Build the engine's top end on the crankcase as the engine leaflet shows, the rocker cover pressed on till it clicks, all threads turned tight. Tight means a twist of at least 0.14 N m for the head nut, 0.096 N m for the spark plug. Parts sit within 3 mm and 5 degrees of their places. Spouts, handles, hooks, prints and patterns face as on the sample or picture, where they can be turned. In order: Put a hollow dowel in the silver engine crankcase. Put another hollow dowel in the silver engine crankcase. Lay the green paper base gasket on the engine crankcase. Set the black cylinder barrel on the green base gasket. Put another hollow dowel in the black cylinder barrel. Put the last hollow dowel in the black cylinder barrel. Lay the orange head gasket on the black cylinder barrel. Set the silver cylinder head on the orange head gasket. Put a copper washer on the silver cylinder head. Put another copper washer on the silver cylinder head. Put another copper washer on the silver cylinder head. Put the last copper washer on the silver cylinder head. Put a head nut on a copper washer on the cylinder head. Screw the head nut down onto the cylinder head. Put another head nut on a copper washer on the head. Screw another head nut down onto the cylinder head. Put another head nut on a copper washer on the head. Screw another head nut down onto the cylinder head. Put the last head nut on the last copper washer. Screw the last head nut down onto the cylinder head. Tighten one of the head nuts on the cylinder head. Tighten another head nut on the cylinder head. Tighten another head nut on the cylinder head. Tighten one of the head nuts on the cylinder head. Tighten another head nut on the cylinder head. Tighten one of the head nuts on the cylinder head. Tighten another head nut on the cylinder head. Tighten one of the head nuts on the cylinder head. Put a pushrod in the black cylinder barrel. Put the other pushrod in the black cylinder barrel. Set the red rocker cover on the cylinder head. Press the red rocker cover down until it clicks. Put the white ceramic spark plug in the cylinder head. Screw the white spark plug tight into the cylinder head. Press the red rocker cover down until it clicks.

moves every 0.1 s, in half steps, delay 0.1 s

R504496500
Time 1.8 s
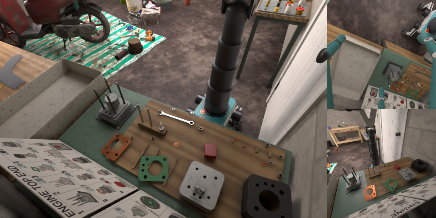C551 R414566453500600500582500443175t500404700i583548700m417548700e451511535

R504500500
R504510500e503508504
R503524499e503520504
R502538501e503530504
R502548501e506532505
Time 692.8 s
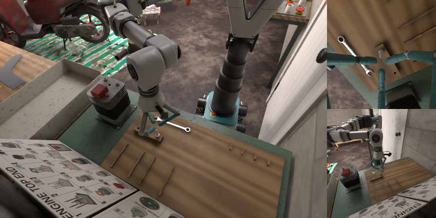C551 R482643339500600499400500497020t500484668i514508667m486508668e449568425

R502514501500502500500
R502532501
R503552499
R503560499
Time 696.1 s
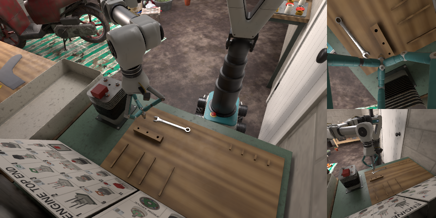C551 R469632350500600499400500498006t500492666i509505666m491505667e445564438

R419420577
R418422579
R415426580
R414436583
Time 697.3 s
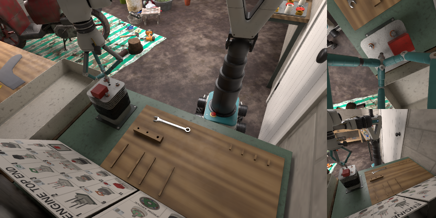C551 R434616382500600500400500498006t500491666i509505666m491505667e442558473

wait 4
R504496500
hold
R504496500
hold
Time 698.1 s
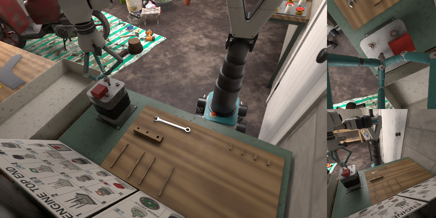C551 R434617382500600500400500498006t500491666i509505666m491505667e442558473

hold
R504498502
R504502502t500504499i493497496m508496495
R504504502
R502506501
R502506501
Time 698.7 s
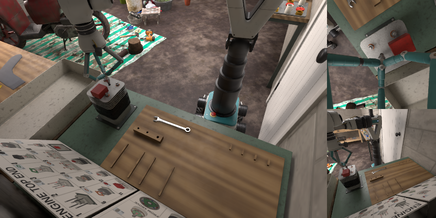C551 R434617382500600500400500498007t500491667i509505666m491505667e442559473

R502504501
R503502499
R504502500
hold
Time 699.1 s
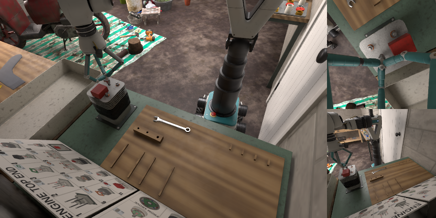C551 R434619382500600500400500498007t500491667i509505667m491505667e442559474

R504500502
R503500504t500506497i493495497m507496497
Rt500506496
R504500500t500505497
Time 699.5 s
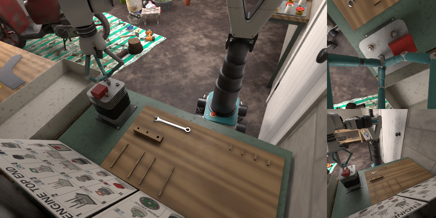C551 R434619383500600500400500498005t500493667i508506666m492504666e442559474

Rm508496496
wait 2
Rt500503498i496497498m504498498
Rt500501500i499500500m500499500
Rt500499500i501500500m499500500
Ri502500500m499500500
Rt500498500i502500500m498501500
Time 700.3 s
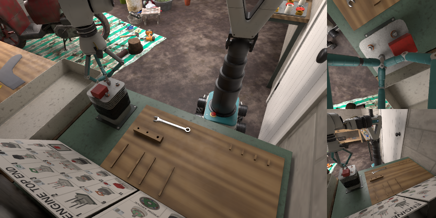C551 R434619383500600500400500498008t500490667i509507667m491505667e442559474

Ri502501500m498501500
Rt500498500
Ri500500499
R504500502t500498500i500499500
R504506502
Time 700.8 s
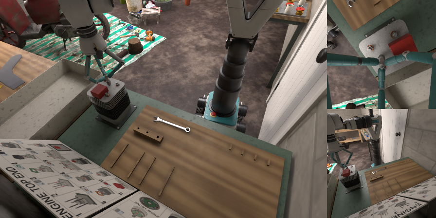C551 R434620382500600500400500498013t500488667i511508666m489506667e442559474

R504512502m499500501
R502516501
R502514501
hold
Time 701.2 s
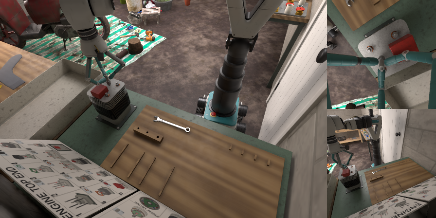C551 R434622382500600500400500498014t500487667i511507667m489506667e442559474

R504502502
Ri501500501
R504498502
hold
Rt500503500i498498500m503499500
R504498502500502500500t500505500i496497500m504498500
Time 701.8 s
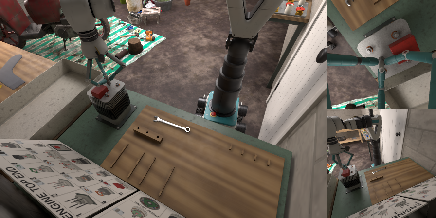C551 R434623382500600500400500498014t500487667i512507668m488506668e442559474

R504498502500510500500t500505500i495497500m504498500
R504496502500538500500t500501500i499500500m500500499
R502498501500570500500t500503497i495498496m505497496
R502498501500594500500t500508494i490495493m510494493
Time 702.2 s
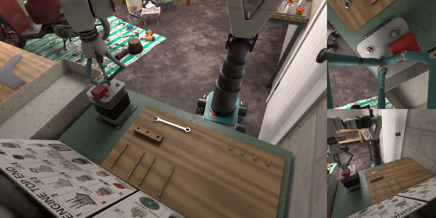C551 R434623382500600500400500509009t500490668i510505668m491506668e442559474

R502496501500606500500t500507495m509494495e499496502
R504496502500608500500
R504494502500604500500
R504496502500576500500
